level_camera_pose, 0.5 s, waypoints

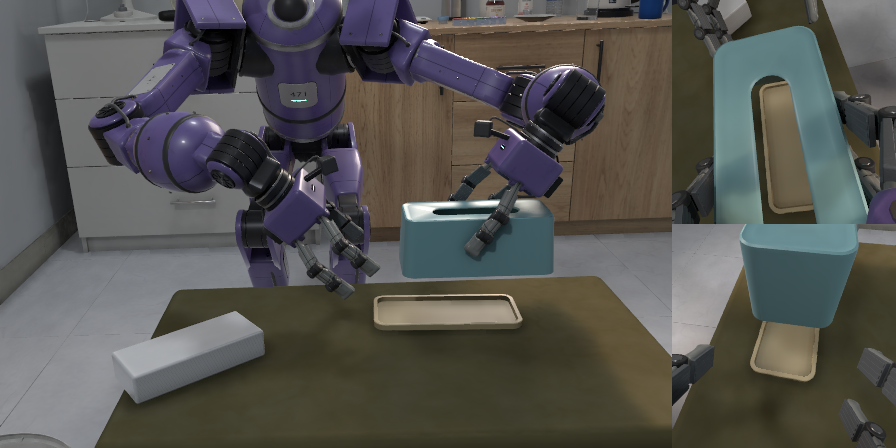R 25 406 971, 71 69 11, 0 15 -99, 128. L 189 371 972, -59 81 0, 0 0 100, 99. Camera 512, -1 34 94, 100 4 0
R506602493571569511500515401128 L547593493441581500500500600099

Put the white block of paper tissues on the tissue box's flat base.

R491599486561576480448520417128 L577588495441581502503500600082
